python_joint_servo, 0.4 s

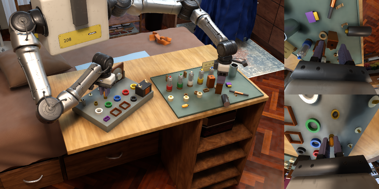R joints 48 9 -90 127 51 -109 167, 225 37 864, 0 0 -100, -82 -57 0, 15. L joints 48 76 -62 84 81 -76 50, 454 583 879, 1 0 -100, 68 -73 0, 44. Torso joints 347. Base. Camera 1344 -492 1829, -65 43 -62, 54 84 1
right.servo_j([0.833, 0.163, -1.570, 2.224, 0.895, -1.897, 2.906])
right.gripper.move(0.015)
left.servo_j([0.832, 1.325, -1.083, 1.474, 1.420, -1.318, 0.879])
left.gripper.move(0.044)
torso.move(0.347)
base.move(0.000, 0.000, 0.000)

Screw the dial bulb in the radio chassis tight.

right.servo_j([0.832, 0.163, -1.571, 2.223, 0.892, -1.895, 2.907])
right.gripper.move(0.025)
